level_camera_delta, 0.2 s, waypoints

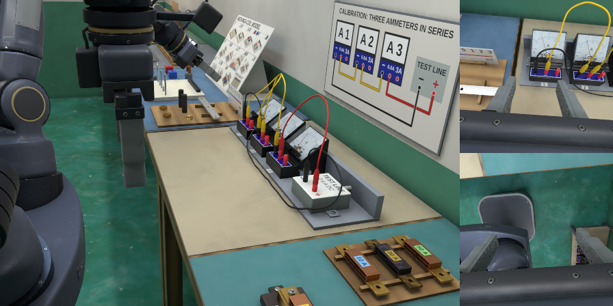R -105 196 441, 0 100 0, 28 0 -96, 110. L -39 292 1210, 72 66 22, 28 1 -96, 57. Base. Camera 479, 1 40 91, 100 -3 0

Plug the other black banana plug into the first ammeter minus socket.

R500500500 L471456492500500500524 B500500500
